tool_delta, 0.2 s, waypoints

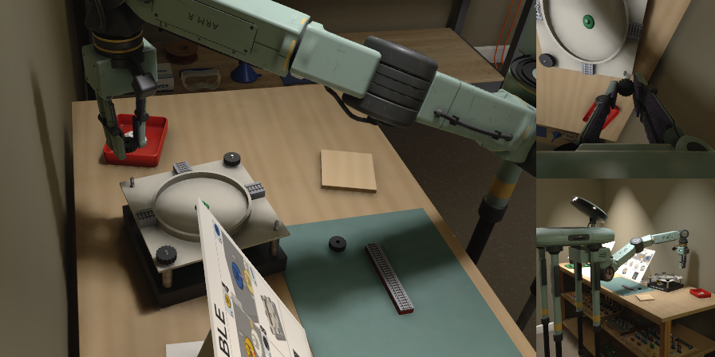R -167 529 727, 0 100 0, -82 0 -58, 24. Base. Camera 703, 5 63 78, 100 -7 0

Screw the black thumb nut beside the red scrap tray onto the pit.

R501499508500500487476 B500500500
